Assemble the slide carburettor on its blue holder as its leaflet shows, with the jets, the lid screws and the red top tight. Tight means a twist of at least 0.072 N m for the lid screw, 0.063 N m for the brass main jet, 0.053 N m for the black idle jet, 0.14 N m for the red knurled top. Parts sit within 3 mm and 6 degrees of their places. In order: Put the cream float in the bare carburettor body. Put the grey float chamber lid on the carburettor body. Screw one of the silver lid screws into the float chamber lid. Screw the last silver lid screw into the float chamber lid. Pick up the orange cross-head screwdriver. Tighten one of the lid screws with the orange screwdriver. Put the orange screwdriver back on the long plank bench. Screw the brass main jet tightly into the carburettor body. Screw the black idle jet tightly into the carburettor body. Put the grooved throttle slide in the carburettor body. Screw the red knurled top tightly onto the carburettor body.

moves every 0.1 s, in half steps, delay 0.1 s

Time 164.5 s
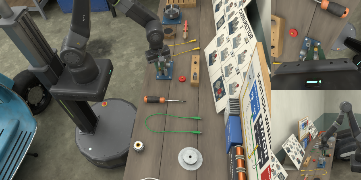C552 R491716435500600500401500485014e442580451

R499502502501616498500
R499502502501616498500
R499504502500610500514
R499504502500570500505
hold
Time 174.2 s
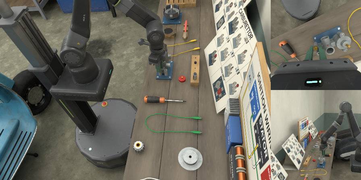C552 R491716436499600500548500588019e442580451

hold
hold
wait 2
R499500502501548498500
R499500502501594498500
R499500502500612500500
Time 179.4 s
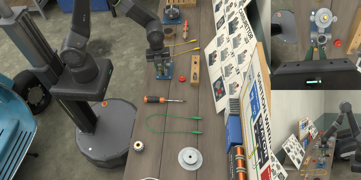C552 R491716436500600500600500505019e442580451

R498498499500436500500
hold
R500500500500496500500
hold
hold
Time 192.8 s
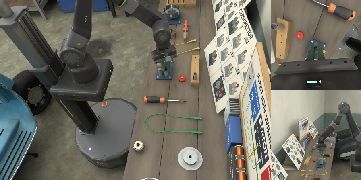C552 R498715434500600500401500486011e446582450

R497504501500618500500
R497504501500616500500
R497504501500608500514
R497504501500568500505
R497504501500526500500
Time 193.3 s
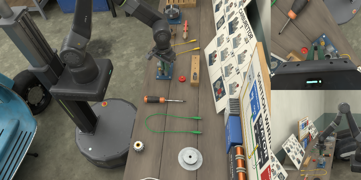C552 R498715434500600500440500580011e446582450

hold
hold
hold
R498498499500492500500
R498498499500450500500
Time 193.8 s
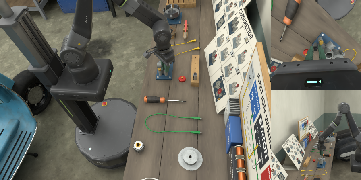C552 R498716434500600500450500586016e446582450

R500498500500408500500
R498498499500390500500
R498498499500386500500
R498498499500384500500
R500498500502384501500
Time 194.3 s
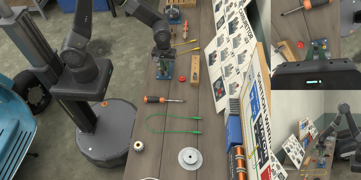C552 R498716434500600499403500525016e446582450

R498498499502384501500
R498498499500384500500
R497498501500384500500
R497498501500386500500
R498498499500386500500
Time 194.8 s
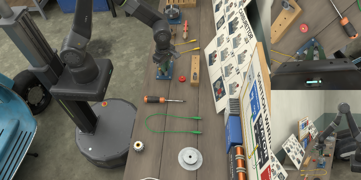C552 R498716434500600500434500425016e446582450

R498498499500384500500
R498498499500384500500
R497498501500386500500
R497500501500386500500
R498500499500384500500
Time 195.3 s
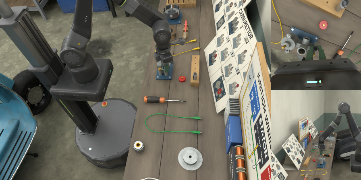C552 R498715434500600500535500406016e446582450

R498498499500384500500
R498498499500384500500
R497498501500386500500
R498498499500386500500
R498498499500384500500
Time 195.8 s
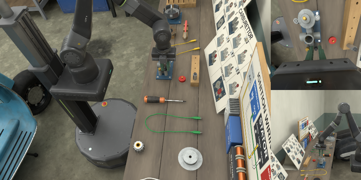C552 R498716434500600500599500488016e446582450

R498498499500384500500
R497498501500384500500
R497498501500394500484
R498498499500434500500
R498498499500476500500
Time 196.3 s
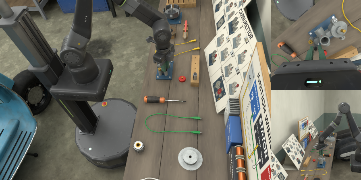C552 R498715434500600500558501581016e446582450

hold
hold
hold
R500500500501550498500
R500500500501598498500
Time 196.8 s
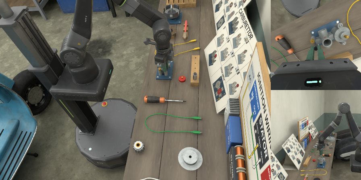C552 R498715434499600499553501585011e446582450

R500500500500614500500
R500500500500616500500
R500500500501616498500
R498500499501614498500
R498500499500614500500
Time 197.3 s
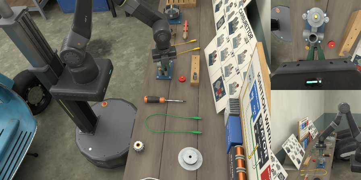C552 R498715434500600500600500493011e446582450

R498500499500616500500
R498500499500616500500
R497500501500616500500
R497500501500616500500
R497500501500614500500
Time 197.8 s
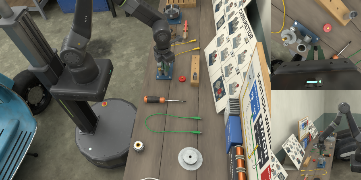C552 R498715434500600500540500408011e446582450

R497500501500614500500
R497500501500616500500
R497500501500616500500
R497500501500614500500
R497500501501614498500
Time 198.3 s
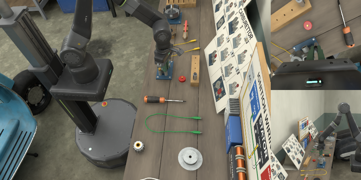C552 R498715434500600499437499422011e446582450

R497500501501616498500
R497500503500616500500
R497500503502616501500
R497500503501616498500
R499500504501614498500
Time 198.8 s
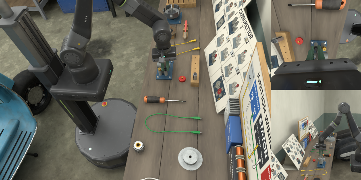C552 R498715434500600500402500520011e446582450

R499500502500614500500
R499500502502608501514
R499500502501568498505
R499500502501524498500
hold
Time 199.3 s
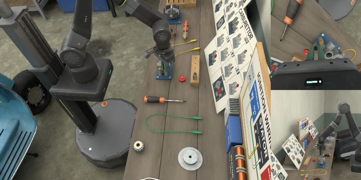C552 R498715434500600499450500586011e446582450

hold
hold
R498498499500492500500
R498498499500452500500
R498498499500408500500
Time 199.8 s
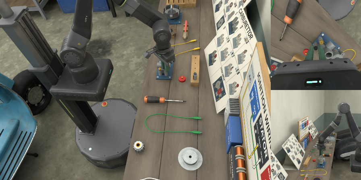C552 R498716434500600500444500583016e446582450

R497500501500388500500
R497500501500384500500
R498498499500384500500
R498498499500384500500
R498498499500386500500
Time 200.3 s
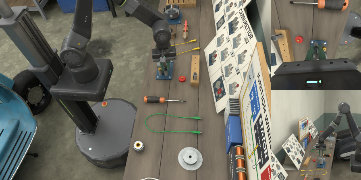C552 R498716434500600500400500492016e446582450

R498498499500386500500
R498498499500384500500
R498500499500384500500
R497500501500384500500
R497498501500386500500
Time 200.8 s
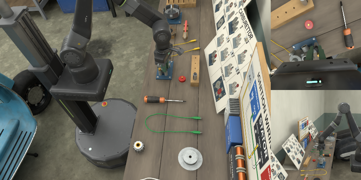C552 R498716434500600500461500408016e446582450

R498498499500386500500
R498498499500384500500
R498500499500384500500
R498500499500384500500
R498498499500386500500
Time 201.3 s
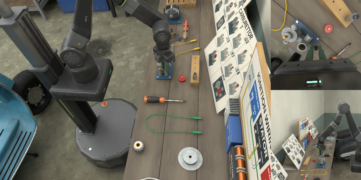C552 R498716434500600500564500423016e446582450

R498498499500386500500
R497498501500384500500
R497500501500384500500
R498498499500384500500
R498498499501386498500
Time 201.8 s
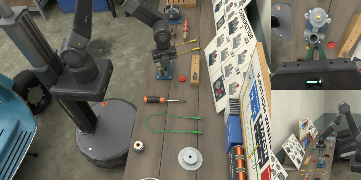C552 R498716434499600500598500521016e446582450

R498498499501386498500
R498500499500392500484
R498500499500432500500
hold
hold
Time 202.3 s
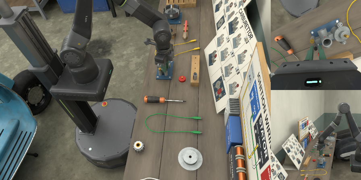C552 R498716434500600500549500587016e446582450

R497498501500500500500
hold
hold
hold
hold
hold
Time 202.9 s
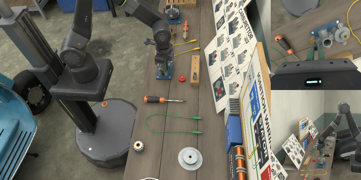C552 R498716434500600500549500587011e446582450

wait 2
R500498500500548500500
R500498500500596500500
R500498500500612500500
R500498500500612500500
R500498500498612499500
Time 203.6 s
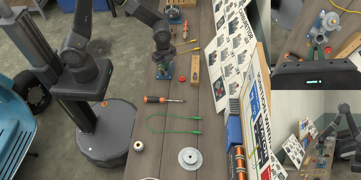C552 R498716434499600500593500537011e446582450

R498498499498614499500
R498498499500614500500
R498500499500614500500
R498500499500612500500
R497500501500612500500
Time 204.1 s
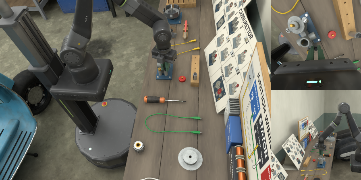C552 R498716434500600500577500436011e446582450

R497500501500614500500
R497500501500614500500
R497500501500614500500
R497500501500612500500
R497500501500612500500
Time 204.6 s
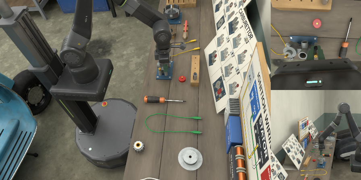C552 R498716434500600500481500402011e446582450

R497500501500614500500
R497500501500614500500
R497500501500614500500
R497500503500614500500
R497500503500612500500
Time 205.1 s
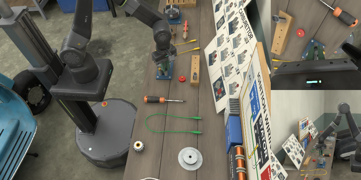C552 R498716434500600500405500470011e446582450

R497500503500612500500
R497500501500606500515
R498500499500566500506
hold
R497500501500504500500
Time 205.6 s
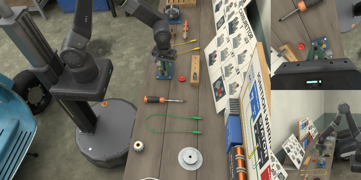C552 R498716434500600500413500549010e446582450

hold
hold
R498498499501490498500
R498498499501452498500
R498498499500412500500
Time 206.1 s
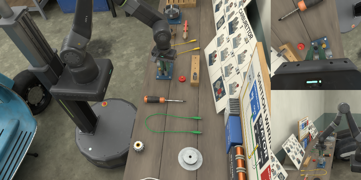C552 R498716434500600500410500543016e446582450

R500498500500394500500
R500498500500390500500
R498498499500390500500
R498498499500390500500
R498498499500388500500
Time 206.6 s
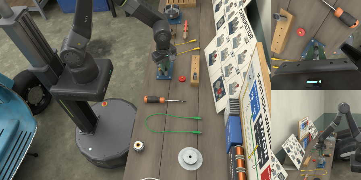C552 R498716434500600500415500447016e446582450

R498500499500388500500
R498500499500390500500
R498498499500390500500
R498498499500390500500
R497498501500390500500
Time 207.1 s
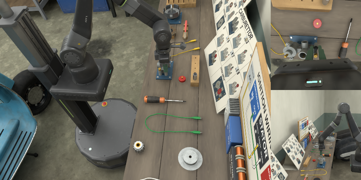C552 R498716434500600500503500400016e446582450

R497498501500390500500
R498498499500390500500
R498498499500388500500
R498500499500388500500
R498500499500390500500
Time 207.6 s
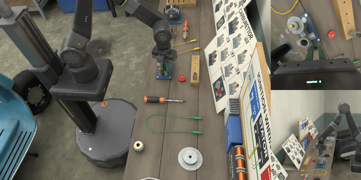C552 R498716434500600500588500453016e446582450

R498498499500390500500
R498498499500390500500
R498498499500398500484
R498498499500436500500
R497498501501476498500
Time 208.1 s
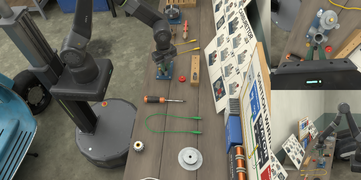C552 R498716434500600500588501547016e446582450

hold
R499498502500508500500
R499498502500550500500
R499498502501592498500
R499500502501610498500
